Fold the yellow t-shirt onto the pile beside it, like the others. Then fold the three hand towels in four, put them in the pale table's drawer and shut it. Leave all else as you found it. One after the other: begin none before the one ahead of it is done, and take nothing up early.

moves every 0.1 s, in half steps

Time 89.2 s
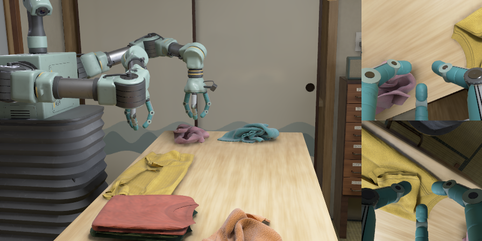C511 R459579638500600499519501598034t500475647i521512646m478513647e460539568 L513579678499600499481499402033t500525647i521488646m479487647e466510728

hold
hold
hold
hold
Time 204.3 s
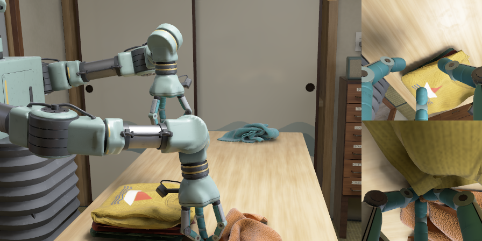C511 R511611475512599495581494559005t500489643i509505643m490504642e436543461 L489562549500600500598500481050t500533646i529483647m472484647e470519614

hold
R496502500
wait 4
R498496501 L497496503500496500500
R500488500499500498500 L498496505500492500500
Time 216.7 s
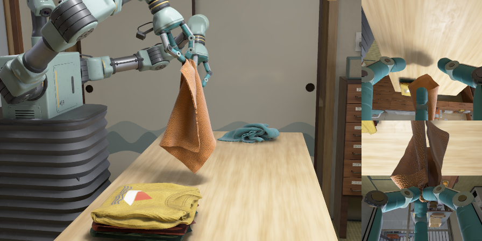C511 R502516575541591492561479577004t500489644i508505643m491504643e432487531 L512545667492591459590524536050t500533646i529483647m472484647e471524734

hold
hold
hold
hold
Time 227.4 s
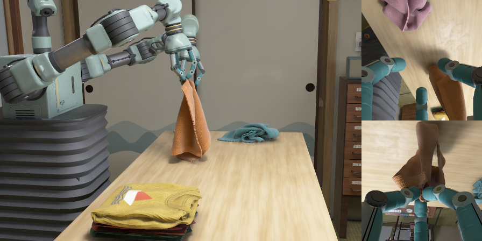C511 R502537633520598496558492581004t500489644i508505644m491504643e454493577 L506549701496598480600505505050t500533646i529483647m472484647e456518752

R491554480501496502500 L490502498504508498500
R490554474499496503500 L491502495504508498500
R489554466500494504500 L491504495504508498500
R489554461 L491504495503510497500
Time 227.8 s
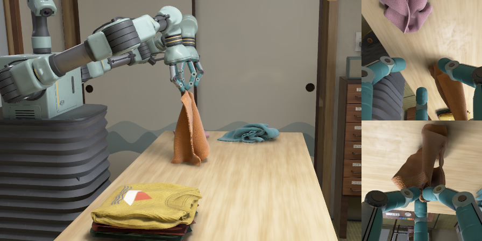C511 R501547629518598496556493583004t500489644i508505644m491504643e456499571 L505550701497598482600504500050t500533646i529483647m472484647e456518753

R489552457500496504500 L491504495503508497500
R488550453500496504500 L490504493504508498500
R487550451500496504500 L490502493504508498500
R488550448500496504500 L492502493504508498500
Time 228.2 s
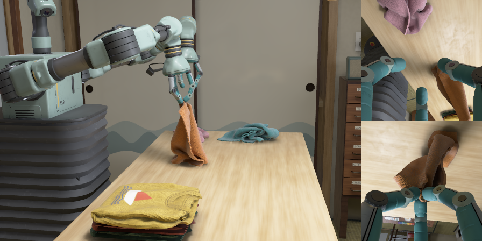C511 R499555621516599497554494584004t500489644i508505644m491504643e456505563 L504551701497599484600502496050t500533646i529483647m472484647e456518753

R488548448499496503500 L494502492503508497500
R488548448499496503500 L494504492504508498500
R487546451499496503500 L494504492504510498500
R487544451500496504500 L494504492504510498500
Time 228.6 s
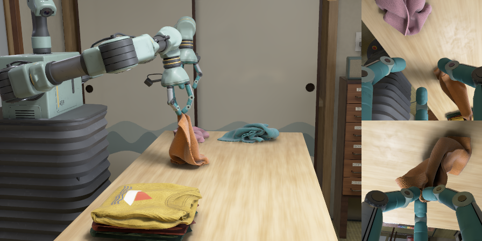C511 R498564613514599497552495585004t500489644i508505644m491504643e456511554 L503552700497599486600501491050t500533646i529483647m472484647e456518753

R488542453500496504500 L496504491503508497500
R488542453500496504500 L496504491504508498500
R489542450502496504500 L496504491502508499500
R489542450501496502500 L495504489502508499500
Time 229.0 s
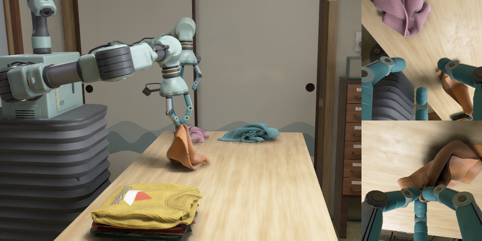C511 R496571606512599497550496586004t500489644i508505644m491503643e454516547 L503553698498599487599501486050t500533646i529483647m472484647e457518752

R488540448501496502500 L495504489502508499500
R486540449499496503500 L494504487504508498500
R487538447500496504500 L494504487504508498500
R487538447500496504500 L493504485504508498500
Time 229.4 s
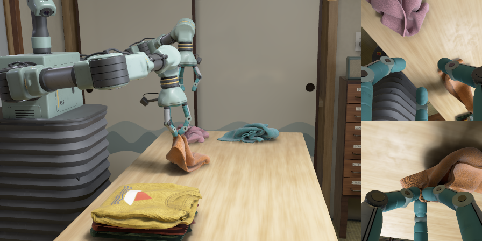C511 R494578597511599498548497588004t500489644i508505644m491503643e451521540 L503554697498599489598500481050t500533646i529483647m472484647e458518751

R487536447502496504500 L495504485504508498500
R486536445501496502500 L495504485504508498500
R486536445501494502500 L495506485503508497500
R488536444499496503500 L495506485503508497500
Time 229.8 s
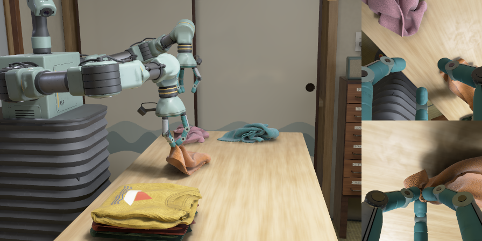C511 R492585588509600498546497589004t500489644i508505644m491503643e447525532 L502556694498600491597500477050t500533646i529483647m472484647e459518750

R488534444500496504500 L494506483503508497500
R488532444500496504500 L494506483504508498500
R488530444500496504500 L494508483504508498500
R487530447500494504500 L494508483504510498500
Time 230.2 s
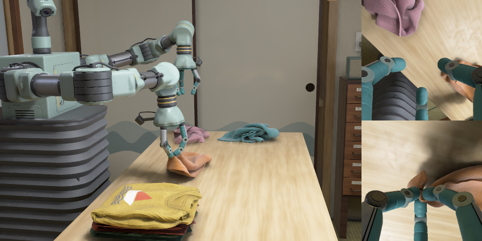C511 R491590581507600498544498590004t500489644i508505644m491503643e443528526 L502557692499600493596499473050t500533646i529483647m472484647e460519749

R490526448502494504500 L494508483504512498500
R489524450502494504500 L494508481504512500500
R489522452502496504500 L494508483504510500500
R488522455500494504500 L494508483504510500500
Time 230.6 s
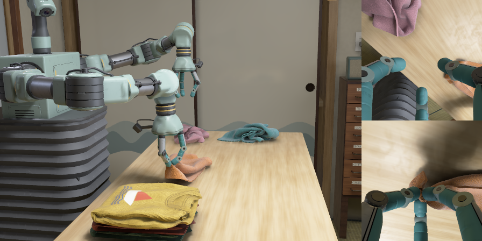C511 R489595571504600499541499591004t500489644i508505644m491503643e439531521 L501559689499600495594499466050t500533646i529483647m472484647e462519747

R490518458 L495506485504510498500
R491516460499496503500 L495506485504510498500
R492514464499496503500i479487483 L493506485504508498500
R491514467500496504500 L494506487504508498500
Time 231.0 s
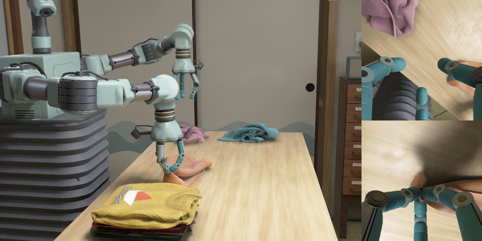C511 R488598565502600499539500592004t500489644i508505644m491503643e435532517 L501560687499600498592500461050t500533646i529483647m472484647e463519745

R493512470 L495504489502506499500
R493510475501496502500 L498504490502506499500
R494508476 L496502491502506499500
R495508478501498502500 L496502491
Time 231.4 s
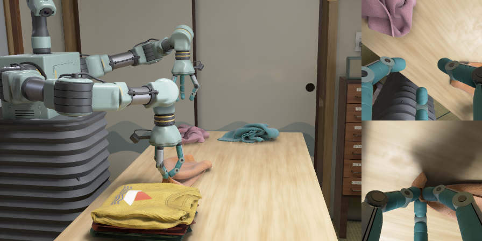C511 R487600561501600500537500593004t500489644i508505644m490503643e433533515 L501562685500600499591500458050t500533646i529483647m472484647e464519744

R494506483501498502500 L497500493502504499500
R496504486 L498500495
L497500497
hold
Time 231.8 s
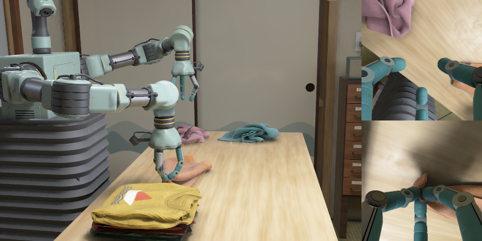C511 R487601558500600500536500593004t500489644i508505644m490503643e432534514 L500562684500600500590500457050t500533646i529483647m472484647e464519743

R497498499
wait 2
Rt500514492i482489486m519491488 Lt500495500i496503500m505503500
Rt500503497i494496495m507498496 L499498498
Rt500490502i509505502m493507503 Lt500495500i495502500
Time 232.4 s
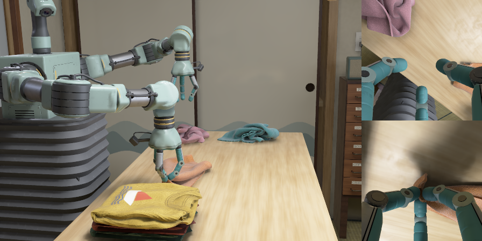C511 R486601558500600500536500593005t500489644i508505644m490503643e432534514 L500562684500600500590500457043t500530646i527485647m475486647e464519743

Rt500486503i514508503m487510504 Li496502499m504502499
Rt500485503i515509503m486511504 Lt500493498i491505497m509505497
Rt500492501i509505502m491506502 Lt500499500i499501500m499500500
Rt500498500m497502501 Lm497499501
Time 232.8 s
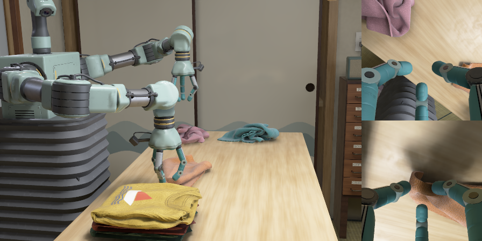C511 R486601558500600500536500593037t500473647i522513646m477513647e432534514 L501562684500600500590500457030t500524646i520488645m481489645e465519743

hold
Ri499500500 Li502499501
L497498499
R498500501 L497498497
L498500496
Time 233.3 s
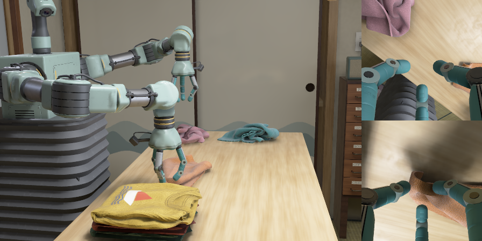C511 R486601558500600500536500593037t500474647i522513647m477514647e432534514 L501562684500600500590500457037t500526646i523487647m477487647e465519743

R498502501 L498500495
R497502499 L499500494
L499500494
R497502499 L501500493
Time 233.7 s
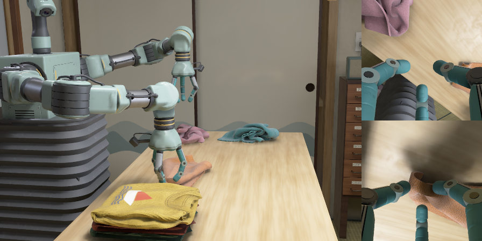C511 R486602558500600500536500593037t500474647i522513647m477514647e432534514 L501563683500600500590500457037t500526646i523487647m477487647e465519742

R498496501 L500502491
R497486503 L502506486500496500500
R498462505 L503512477500490500500
R499432507 L507518466500482500500
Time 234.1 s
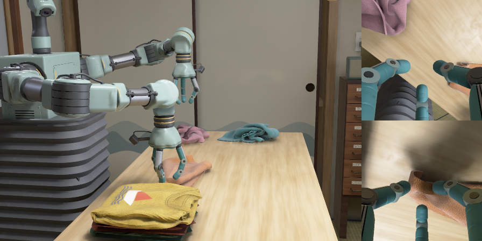C511 R486599559500600500536500593037t500474647i522513647m477514647e432534514 L502564680500600500591500459037t500526646i523487647m477487647e466520741

R500422511500494500500 L507522462500478500500
R499434518500482500500 L508524464500478500500
R501456530500472500500 L508524468500478500500e522528470
R501472546500462500500 L507520471499480498500
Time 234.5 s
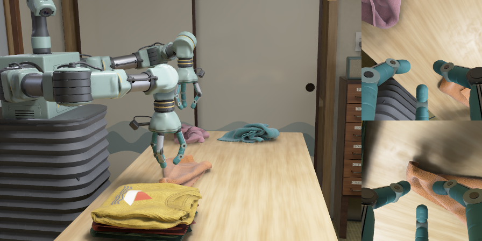C511 R487590561500600500529500596037t500474647i522513647m477514647e433527515 L503568675500600500595500470037t500526646i523487647m477487647e470523736

R501478561500460500500 L506518473499480498500
R502482572500458500500 L506516475500482500500
R501484581500458500500 L505516476500480500500
R504486586500456500500 L505518476500480500500
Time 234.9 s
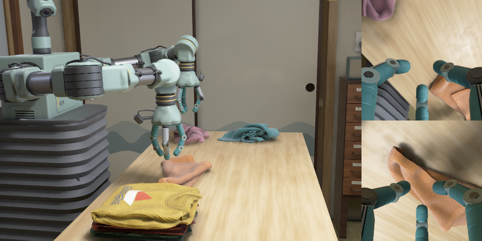C511 R488587574500600500503500600037t500474647i522513647m477514647e439525521 L504572670500600500598500482037t500526646i523487647m477487647e472526732

R505490588500456500500 L505518476500480500500
R505492588500456500500 L504520474500482500500
R506496585500458500500 L504520474500482500500
R507500583500460500500 L503522472500480500500
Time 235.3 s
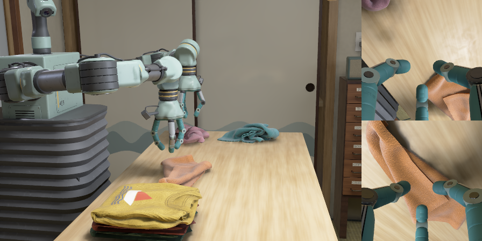C511 R489586588500600500478500598037t500474647i522513647m477514647e446523531 L505575666500600500600500493037t500526646i523487647m477487647e474529728

R506508581500462500500 L503524472499478498500
R507516578500464500500 L503526472499478498500
R507522574500466500500 L501528473500480500500
R507524569502468499500 L502526475500482500500
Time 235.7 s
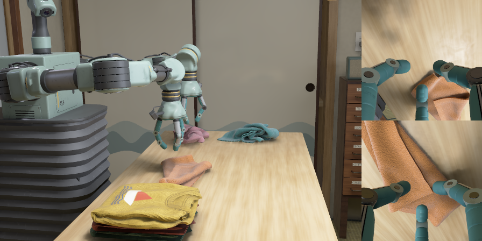C511 R491589601500600499458501591037t500474647i522513647m477514647e452523541 L506580662500600500600500505037t500526646i523487647m477487647e476533725

R506524561502472499500 L501522478502484499500
R503520551502476499500 L500518480502486499500
R503516540500482500500 L499514483500488500500
R502510530500486500500 L499510487500490500500
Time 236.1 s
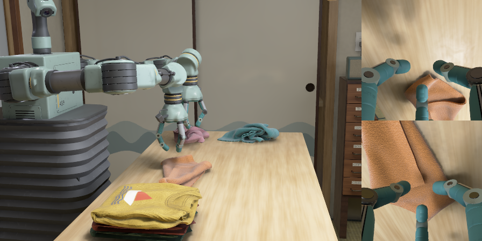C511 R492592609500600500447500585037t500474647i522513647m477514647e456526549 L507583659500600500599500513037t500526646i523487647m477487647e477536722

R501506522500490500500 L499506492
hold
hold
hold
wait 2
